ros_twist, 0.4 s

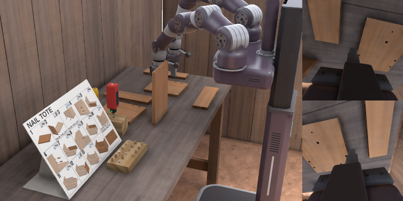R 466 -342 809, 1 0 -100, -4 -100 0, 0. L 475 -129 812, 0 0 -100, -4 -100 0, 0. Base. Camera -211 1746 1663, 33 -85 -42, -93 -36 0

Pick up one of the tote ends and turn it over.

right_twist: {linear: {x: 0.001, y: 0.021, z: -0.072}, angular: {x: 0.00, y: 0.00, z: 0.00}}
right_gripper: {position: 0.000}
left_twist: {linear: {x: -0.002, y: -0.016, z: -0.075}, angular: {x: -0.01, y: 0.01, z: 0.00}}
left_gripper: {position: 0.000}
cmd_vel: {linear: {x: 0.000, y: 0.000}, angular: {z: 0.000}}
